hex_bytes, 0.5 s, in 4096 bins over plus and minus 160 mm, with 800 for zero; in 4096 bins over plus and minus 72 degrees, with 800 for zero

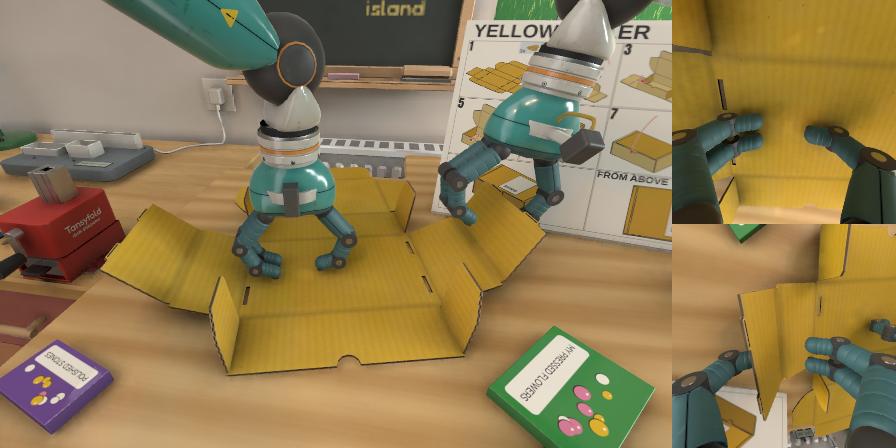R 175 203 330, -21 98 -2, -97 -21 -8, 41, tips 0 -30 130, 12 28 131, -12 29 131. L -46 265 316, 0 100 0, 100 0 8, 40, tips 0 29 129, 12 -28 130, -12 -28 130. Base. Head 0 32. Camera 267, 0 53 85, 100 0 0

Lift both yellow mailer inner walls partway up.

805B4A660800800800AE6800800800800800800800800800800800800800800800AC780080C8098007FE80D800800800800800800800800
